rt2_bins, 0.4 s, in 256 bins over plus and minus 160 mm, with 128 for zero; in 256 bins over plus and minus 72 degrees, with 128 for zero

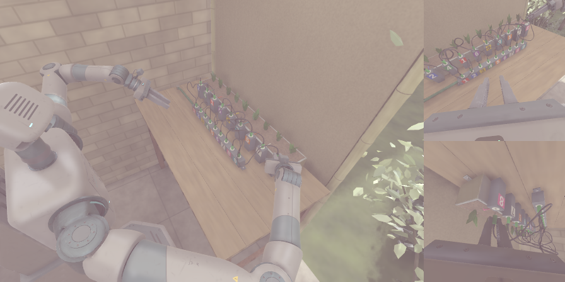R 804 -234 145, 61 58 -53, -69 72 0, 12. L 553 321 215, 61 -42 -67, -57 -82 0, 30. Base. Camera 220 -554 885, 40 56 -73, 81 -59 -1

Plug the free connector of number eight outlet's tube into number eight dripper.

0 128 129 126 128 128 128 255 128 128 128 128 128 128 195 128 128 128
